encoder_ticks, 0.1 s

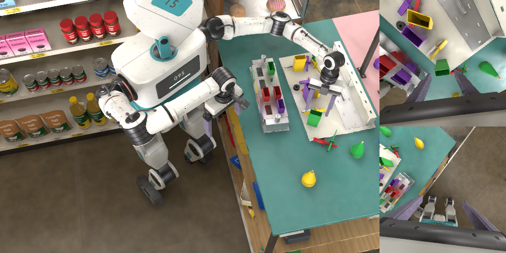R joints 122 10 -89 90 -59 96 -98, 373 14 367, 0 0 -100, 0 -100 0, 128. L joints 47 66 -37 81 84 -90 -56, 490 446 125, 12 -23 -97, 89 45 0, 74. Torso joints 375. Base. Camera 964 -540 1728, -42 29 -86, 64 76 -6
3432,2166,1037,3069,1380,3146,928,128,2578,2797,1622,2973,3007,1021,1410,74,375,0,0,2048

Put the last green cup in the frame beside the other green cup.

3432,2166,1037,3070,1380,3146,928,128,2555,2791,1617,2972,2996,1051,1409,74,375,0,0,2048
